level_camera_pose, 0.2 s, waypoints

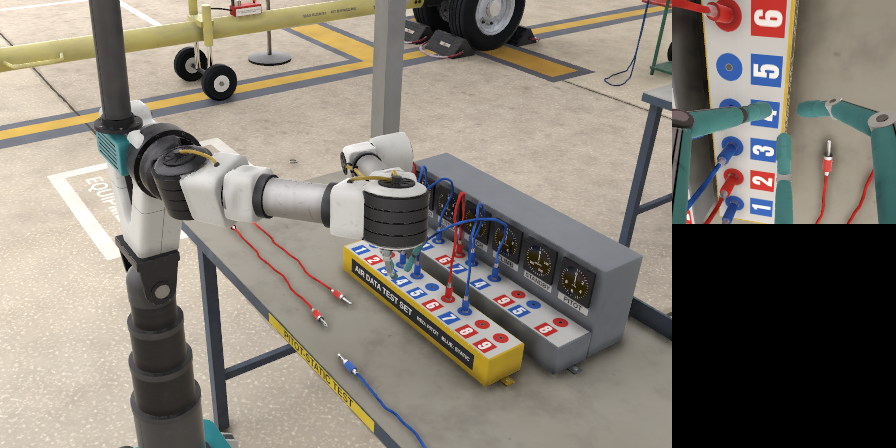R 146 893 1379, 9 99 8, -99 10 -13, 28, tips 0 -20 200, 18 10 200, -18 10 200. Base. Camera 1020, 0 49 87, 100 -1 0
R536723595509599508401510487028t500500500i500500500m500500500 B500500500

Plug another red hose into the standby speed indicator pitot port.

R522721599522595479411511456027i499500500m500501500
